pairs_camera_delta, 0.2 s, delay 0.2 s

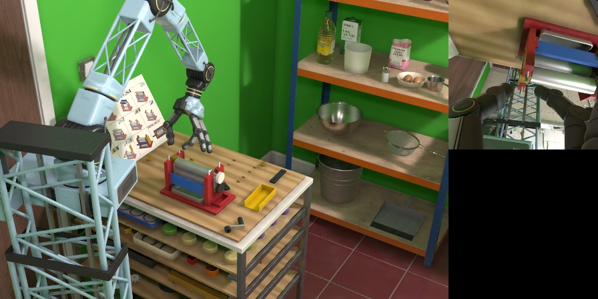R -171 -28 2302, -30 95 1, 90 28 -33, 35, tips 0 -29 176, 30 116 164, 0 29 178, -30 116 164. Base. Camera 1347, 0 -86 -51

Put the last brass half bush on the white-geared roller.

position x=+15 y=-27 z=+22 rotation rx=+26.6 ry=-21.5 rz=+2.0 grip=+1 thumb thumb_x=+0 thumb_y=-1 thumb_z=+0 index index_x=+0 index_y=+7 index_z=-6 middle middle_x=+0 middle_y=-1 middle_z=+0 ring ring_x=+0 ring_y=+8 ring_z=-6 | base forward=+0 left=+0 turn_left=+0.0
